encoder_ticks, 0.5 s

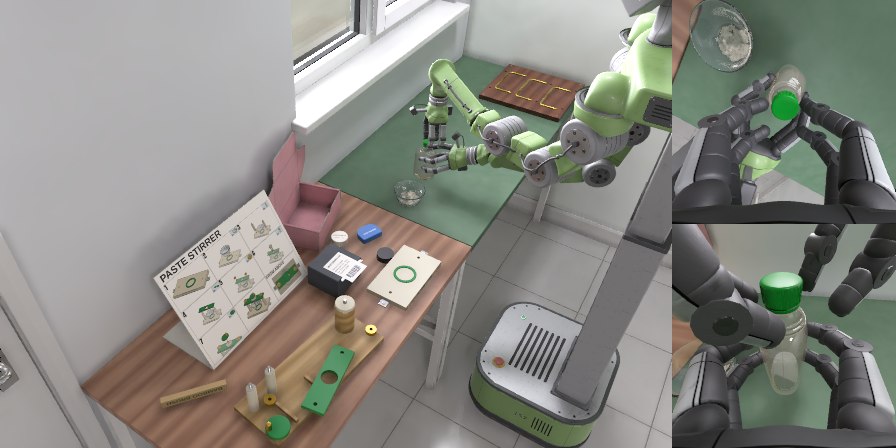R joints -22 -14 15 97 -13 -36 123, 601 -42 101, 92 16 -35, 17 -99 0, 40, tips 18 -28 146, 18 28 146, -18 28 146, -18 -28 146. L joints -26 33 42 32 127 139 -78, 590 -52 171, 0 1 -100, 62 -78 -1, 34, tips 19 25 146, 18 -25 146, -18 -25 147, -18 24 147. Torso joints 704. Base. Camera -59 1509 1275, 41 -62 -67, -83 -56 0
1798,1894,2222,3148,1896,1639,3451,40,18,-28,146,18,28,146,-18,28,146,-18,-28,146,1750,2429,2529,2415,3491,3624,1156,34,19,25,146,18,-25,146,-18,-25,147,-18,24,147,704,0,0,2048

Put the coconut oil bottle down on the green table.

1798,1893,2222,3149,1896,1639,3450,25,18,1,135,18,-11,129,-18,-12,129,-18,13,126,1748,2446,2493,2439,3487,3633,1300,1,19,5,140,18,1,137,-18,0,138,-18,-2,137,704,0,0,2048
